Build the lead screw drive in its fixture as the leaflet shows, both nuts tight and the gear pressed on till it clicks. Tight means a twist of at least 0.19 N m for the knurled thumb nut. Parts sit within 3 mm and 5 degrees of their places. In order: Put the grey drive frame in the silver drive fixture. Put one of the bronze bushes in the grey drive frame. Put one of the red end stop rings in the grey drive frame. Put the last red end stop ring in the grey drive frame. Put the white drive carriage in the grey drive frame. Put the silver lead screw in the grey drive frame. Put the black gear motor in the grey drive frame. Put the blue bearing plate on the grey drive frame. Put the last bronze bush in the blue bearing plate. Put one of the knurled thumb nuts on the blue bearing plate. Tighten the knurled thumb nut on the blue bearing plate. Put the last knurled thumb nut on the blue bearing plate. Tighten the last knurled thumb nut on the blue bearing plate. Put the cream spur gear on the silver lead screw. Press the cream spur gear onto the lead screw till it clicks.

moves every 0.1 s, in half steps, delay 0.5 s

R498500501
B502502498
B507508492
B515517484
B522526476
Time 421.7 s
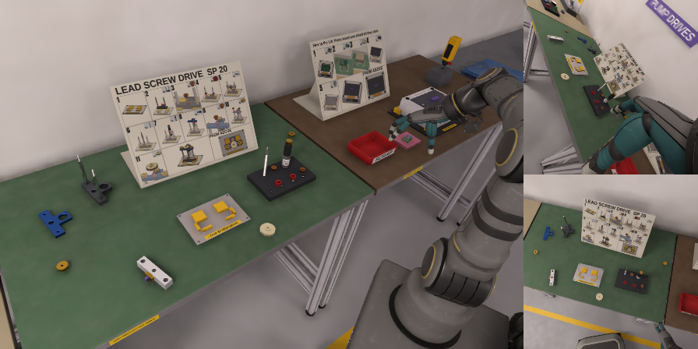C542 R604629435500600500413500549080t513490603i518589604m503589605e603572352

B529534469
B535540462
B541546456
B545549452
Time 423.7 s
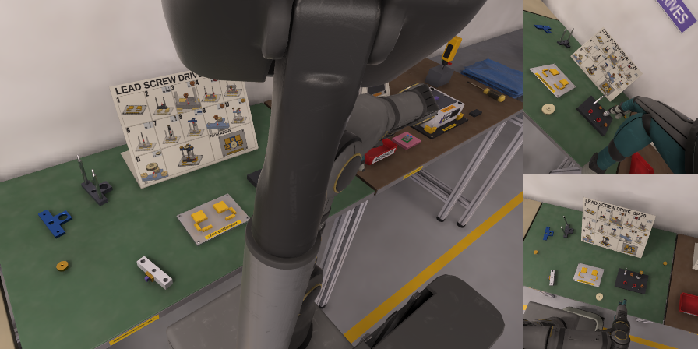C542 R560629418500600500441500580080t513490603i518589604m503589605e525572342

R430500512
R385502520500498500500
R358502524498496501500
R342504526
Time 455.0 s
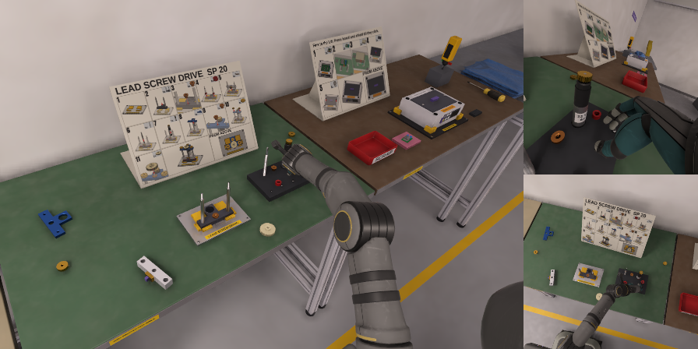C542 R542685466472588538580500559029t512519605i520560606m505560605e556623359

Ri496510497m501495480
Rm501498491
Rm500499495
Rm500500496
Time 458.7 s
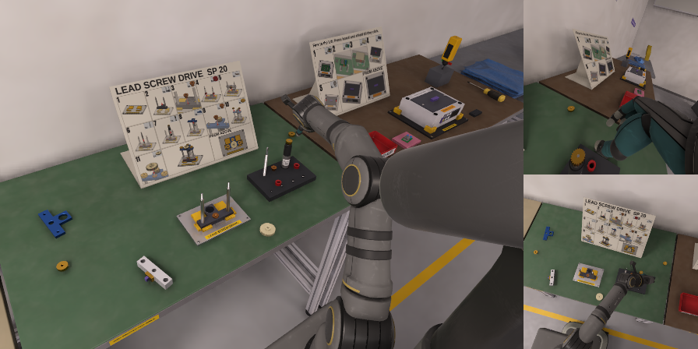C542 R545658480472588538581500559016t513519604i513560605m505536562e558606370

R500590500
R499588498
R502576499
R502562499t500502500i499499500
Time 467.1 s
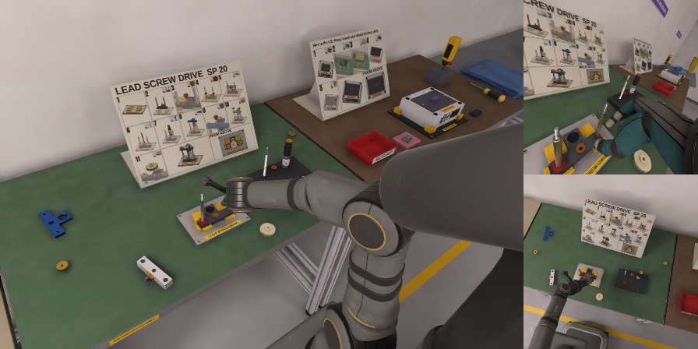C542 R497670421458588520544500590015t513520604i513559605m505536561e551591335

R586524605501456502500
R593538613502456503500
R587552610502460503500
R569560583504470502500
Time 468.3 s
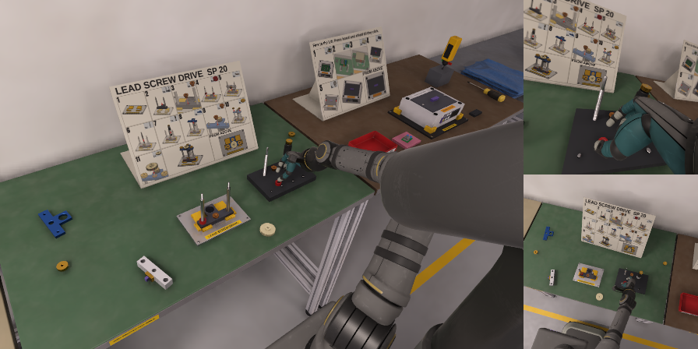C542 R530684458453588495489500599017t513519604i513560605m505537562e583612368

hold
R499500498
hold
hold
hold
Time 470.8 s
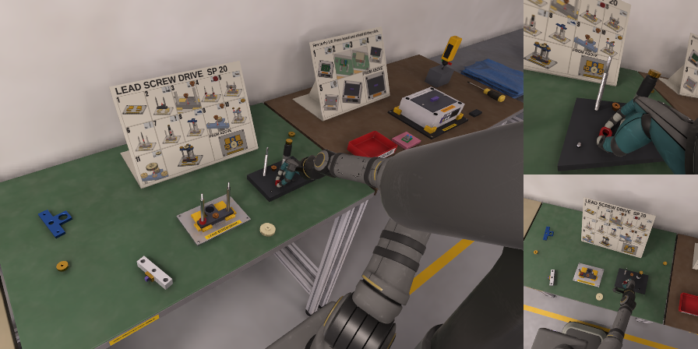C542 R530690458454588494488500599006t513526604i513554605m506537557e584615371

R414396430500460500500t500505499i501495499m500500499
R402412419498456501500t500506499i501494499m500501498
R395430413498456501500t500507498i501493498m500500498
R389446409498458501500t500508498i501492498m500500498
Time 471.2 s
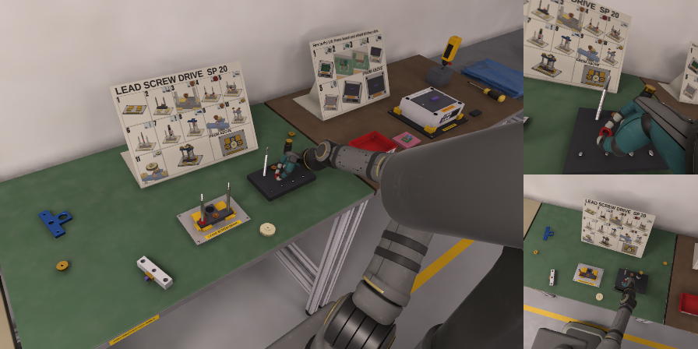C542 R527678456454589492482500598006t513526604i513554605m506537557e583610366

R393468411500464500500t501509497i501491497m500500498
R402492419498470501500
R425514437498478501500t501510497i501490497m500501499
R452530459498486501500t501508498i501492498
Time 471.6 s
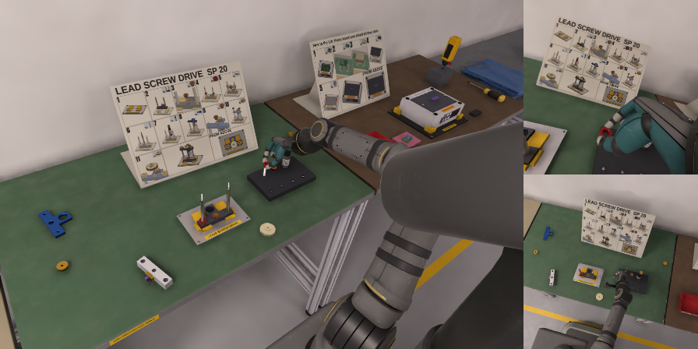C542 R514661445457589482461500592006t513526604i513553605m506537555e580605361

R477532480t501505499i501496499
Rt501503499m500500501
Rt500504499m500499502
Ri500496499
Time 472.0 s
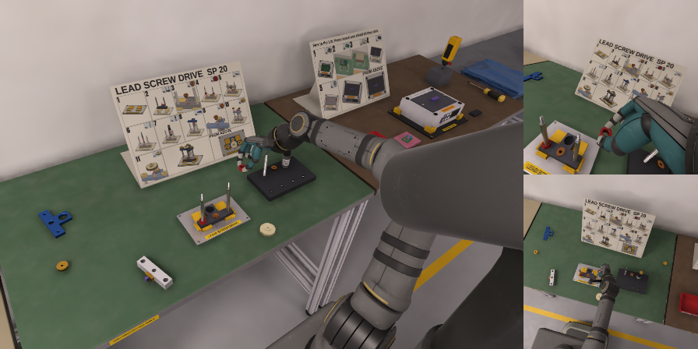C542 R497657431462589474444500583006t513527604i513553605m506537553e577603360

Rm500500502
R498500501
hold
hold
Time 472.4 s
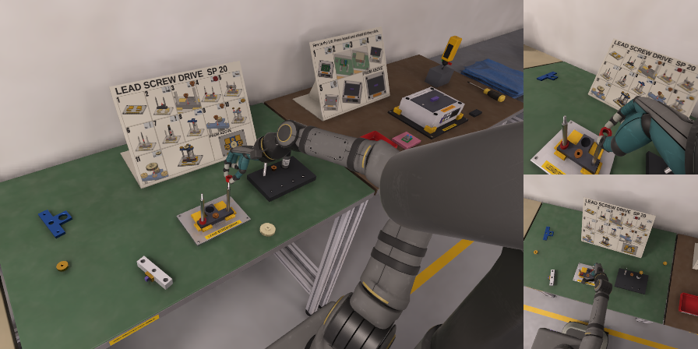C542 R493661427462588472441500580007t513526604i513553605m506538553e576603361

R500502500
R500504500503500500500
R500510500
R500518500
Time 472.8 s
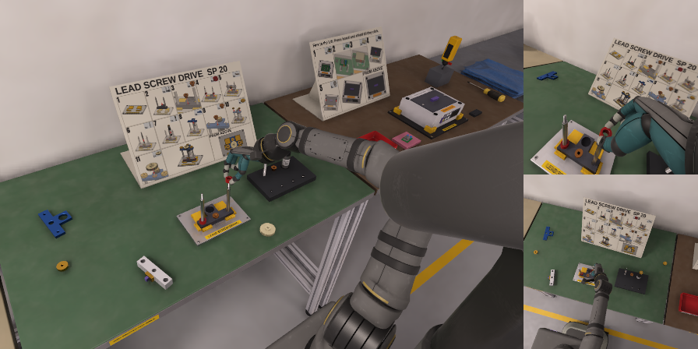C542 R493661427462588472441500580007t513526604i513553605m506537556e576603361

R500526500
R500534500
R500536500
R498538501
R500546500
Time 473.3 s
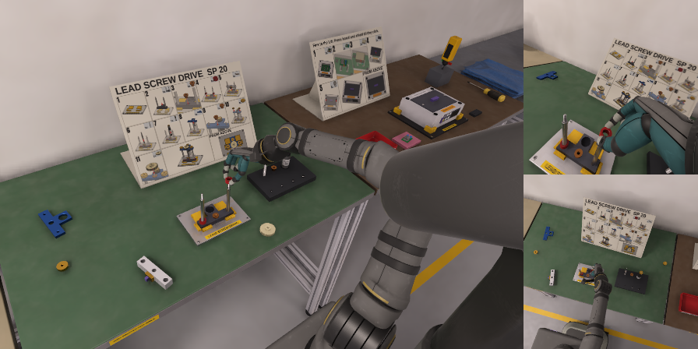C542 R493662427462589473441499580007t513526604i513553605m506537556e577604361

R500558500
R500566500
R500570500
R500572500
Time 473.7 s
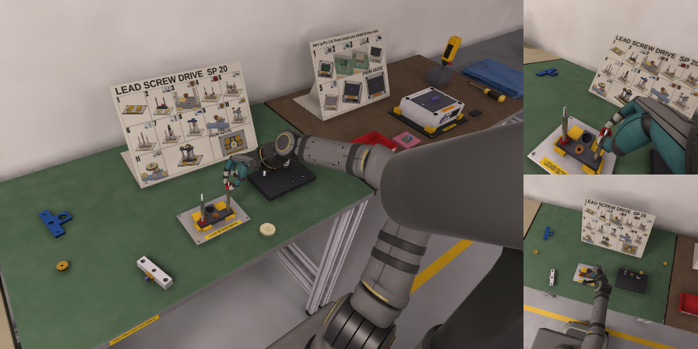C542 R493668427462589473441499580007t513526604i513553605m506537556e577605363

R500570500
R500560500
R500546500
R500528500
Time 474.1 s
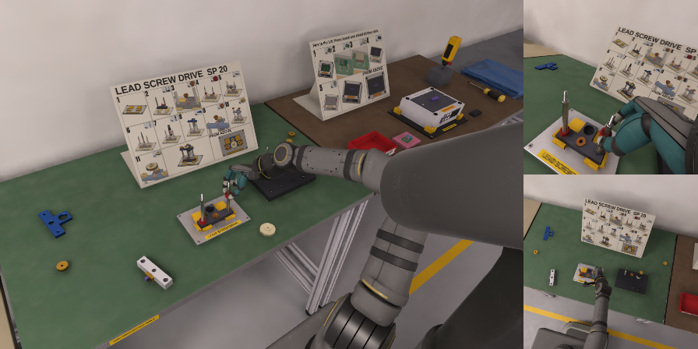C542 R493678427462588473441499580007t513526604i513553605m506537556e578608367

hold
hold
hold
R501500502t501503499i501497499
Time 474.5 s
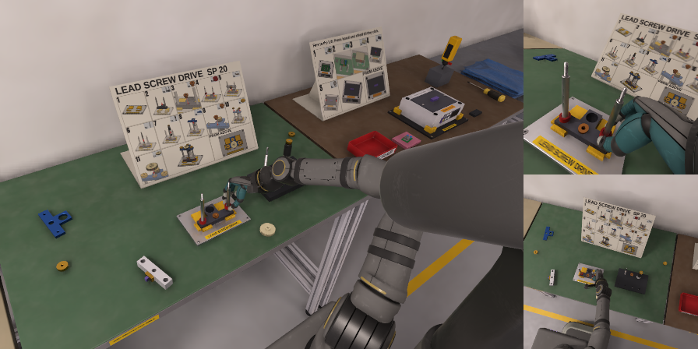C542 R493688427462588473440499580007t513526604i513553605m506537556e578612371

R502494503t500501500i500499500
R510474510t500499500i500501500
R522448515t500498500i500501500
R538424513500506500500t500498500i500502500
R550408501502512499500t500497500i500503500
R547396473503524498500t500495500i500504500m500499503
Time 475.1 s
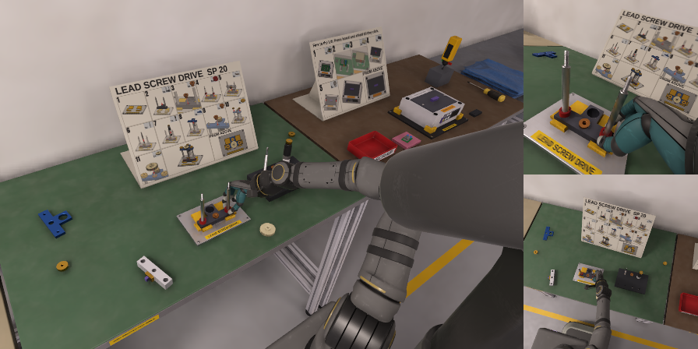C542 R493689427462589473441499580007t513526604i513554605m506538556e578613372

R537394447503534495500m500499504
R509416431502538493500m500500505
R481448428499538493500i500501500m500500504e434432376
R461472429499536493500e429452395
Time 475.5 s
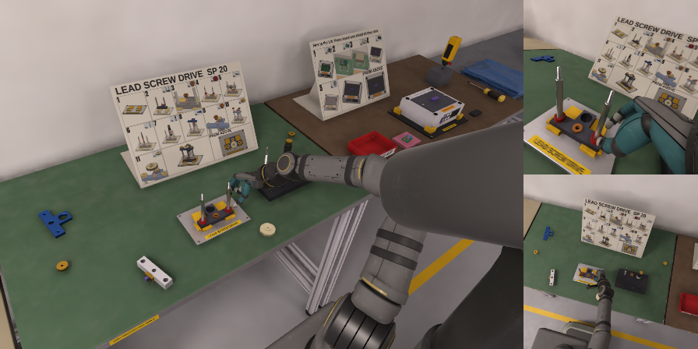C542 R498679429462589474443499582011t513524604i513556605m506538556e580609366

R452486433499536493500t500495500i500504500e435466411
R446496436499538493500i500504500e439476426
R439506436499538493500e448486447
R435510437499540493500e461492470
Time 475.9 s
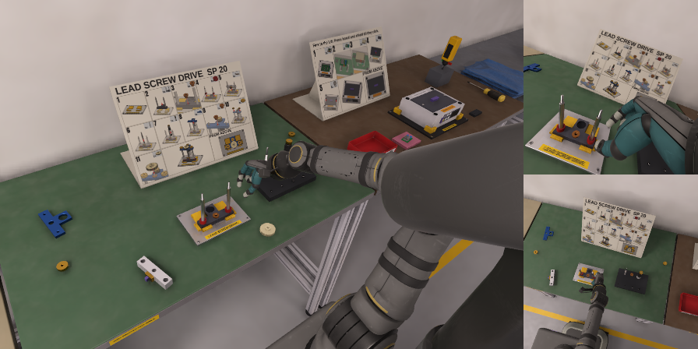C542 R501664420460590484459498591016t513520604i513559605m506537561e575595345

R425514435499544493500e461496493
R411518430499554493500e443498505
R396522427501562492500
R385532423501568492500
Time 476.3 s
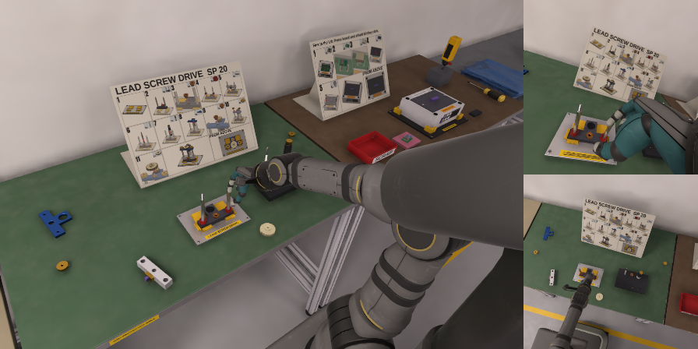C542 R493663410461592492479499598022t513515604i513563605m506537562e565591332

R377542419500570490500e325530453
R373554417498570488500e305558425
R376560418498564491500e307586406
R389568428499552493500e335604412
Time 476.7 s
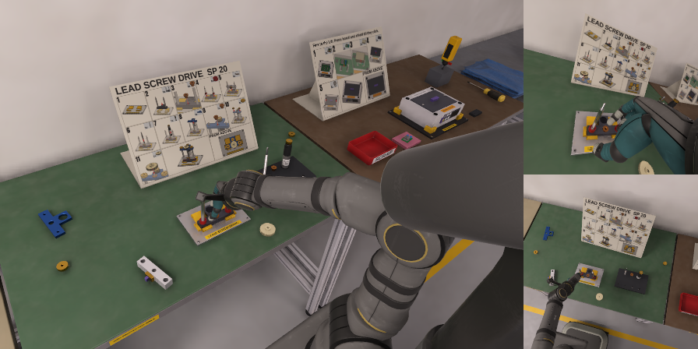C542 R480666399465594501506501600022t513515604i513563605m506537562e556590332

R411572443496538495500e369608428
R443570464498524497500e409590450
R468556479499514498500e443566466
R487536493e472536481
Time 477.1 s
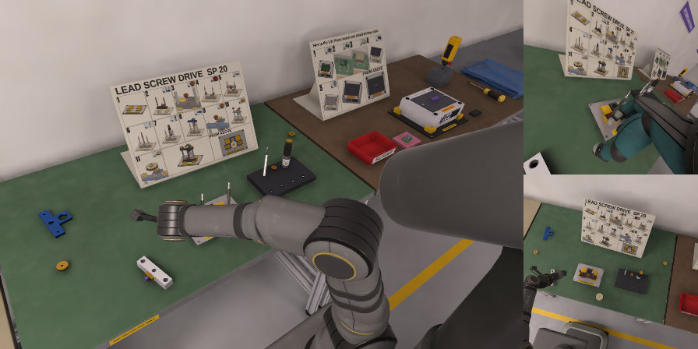C542 R461674386474596512544500590022t513515604i513563605m506537562e527597323

Re488518492
hold
R501500502498500501500
hold
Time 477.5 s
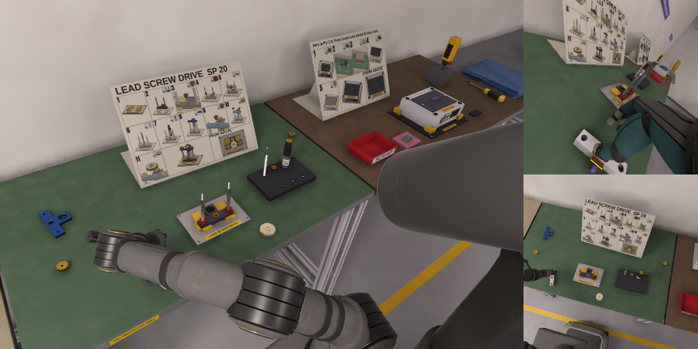C542 R449685379479597516559499581022t513515604i513563605m506537562e509612313

hold
Rt500499501i500502501m499500502
Rt500492501i501510501m499502513
Rt500484501i503516501m498514531
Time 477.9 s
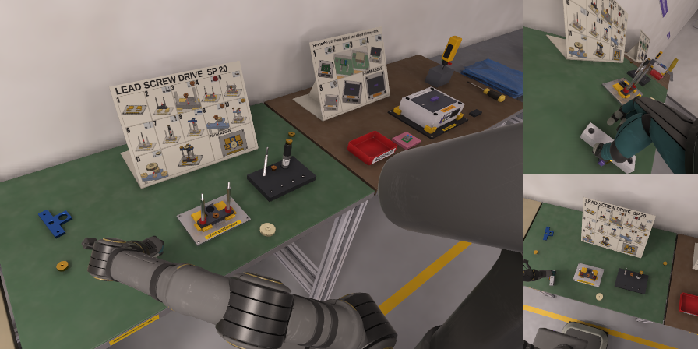C542 R448687378479597516560499580022t513515604i513563605m506537562e508614312

Rt500479499i504521499m498540539
Rt500482498i504515498m499549528
Ri502509498m500535511
Ri501503499m500519501
Rm500508500
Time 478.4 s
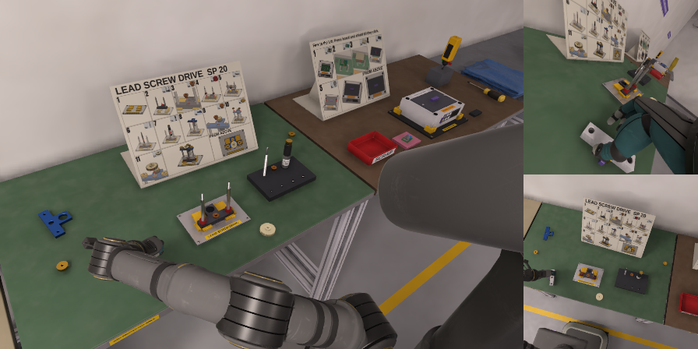C542 R448687378479597516560500580030t512510605i513570606m505537570e508614312

Rt500501500i500499500m500499500
R501502502t500506501i500492501m500490500
R500504503t500511501i500488501m500489500
R501506504t500515501i500487500m500489500e493510491
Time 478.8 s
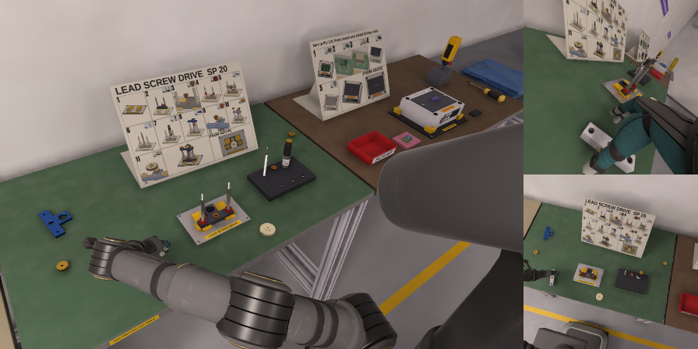C542 R448687378479597516560500580080t512491604i517587605m503583605e508614312

R501506504t500512500i500489500m500488500e492514486
R502508503t500511500i500489500m500488500
R501510502t500503500i500497500m500496500
R501518502t500507500i500496500m500499500
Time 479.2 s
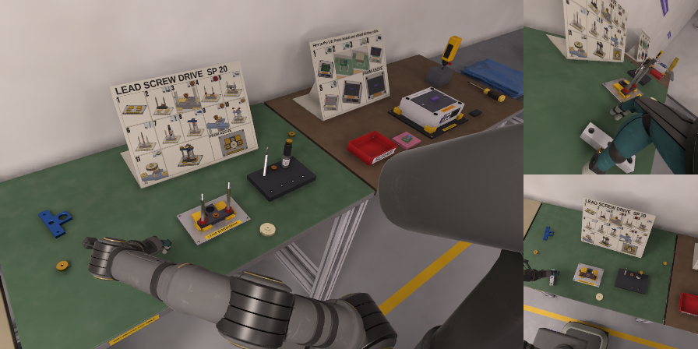C542 R448687378479597516560500580076t513494604i517583605m503581605e508614312

R501530502t500502500i500497500m500496500
R501532502t500507500i500491500m500494500
R500524503t500510500i500494500m500494500
Rt500511500i500491500m500491500
